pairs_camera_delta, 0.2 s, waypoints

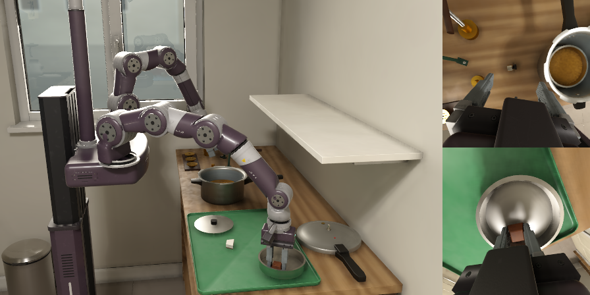R 168 352 1280, -1 96 29, 96 9 -27, 32. L -32 15 1958, 37 91 20, -20 29 -94, 94. Base. Camera 1601, 0 -96 -29

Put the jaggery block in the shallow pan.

R: position x=+0 y=+0 z=+0 rotation rx=-0.2 ry=+0.0 rz=-0.1 grip=+12 | L: position x=+0 y=+0 z=+1 rotation rx=-0.1 ry=+0.0 rz=+0.0 | base forward=+0 left=+0 turn_left=+0.1
